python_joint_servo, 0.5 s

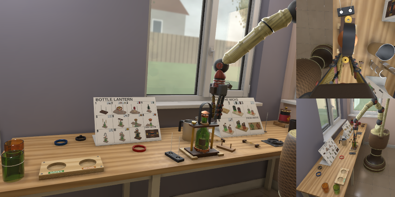R joints -41 5 32 98 0 44 -56, 417 342 224, 1 1 -100, 99 14 1, 22. Torso joints 201. Base. Camera -541 1095 486, 93 -33 -16, -33 -94 6
arm.servo_j([-0.723, 0.093, 0.553, 1.715, 0.000, 0.767, -0.986])
arm.gripper.move(0.022)
torso.move(0.201)
base.move(0.000, 0.000, 0.000)

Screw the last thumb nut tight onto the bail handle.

arm.servo_j([-0.723, 0.103, 0.563, 1.714, 0.000, 0.747, -0.985])
arm.gripper.move(0.013)
